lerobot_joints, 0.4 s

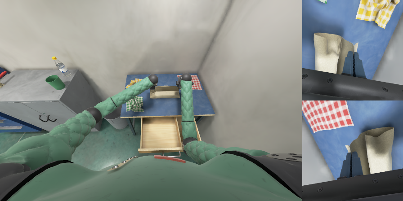R joints 16 3 5 97 4 -84 -93, 834 -312 917, 48 0 -88, -88 3 -48, 2. L joints 42 16 -62 89 19 -81 -34, 835 -47 916, 49 0 -87, 87 -4 49, 2. Torso joints 905. Base. Camera 137 -4 1654, 58 -3 -81, -5 -100 0
{"right_j1.pos": 15.8, "right_j2.pos": 2.7, "right_j3.pos": 4.8, "right_j4.pos": 97.1, "right_j5.pos": 3.8, "right_j6.pos": -84.0, "right_j7.pos": -92.6, "right_grip.pos": 2, "left_j1.pos": 42.2, "left_j2.pos": 16.2, "left_j3.pos": -62.2, "left_j4.pos": 88.6, "left_j5.pos": 19.0, "left_j6.pos": -80.6, "left_j7.pos": -33.7, "left_grip.pos": 2, "t1.pos": 904.9, "forward.pos": 0.0, "left.pos": 0.0, "turn_left.pos": 0.0}

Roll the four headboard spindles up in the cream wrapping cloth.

{"right_j1.pos": 6.5, "right_j2.pos": 1.8, "right_j3.pos": 5.8, "right_j4.pos": 104.6, "right_j5.pos": 5.0, "right_j6.pos": -70.6, "right_j7.pos": -93.7, "right_grip.pos": 0, "left_j1.pos": 37.5, "left_j2.pos": 19.3, "left_j3.pos": -65.6, "left_j4.pos": 95.9, "left_j5.pos": 4.9, "left_j6.pos": -76.8, "left_j7.pos": -26.3, "left_grip.pos": 1, "t1.pos": 905.7, "forward.pos": 0.0, "left.pos": 0.1, "turn_left.pos": 0.0}
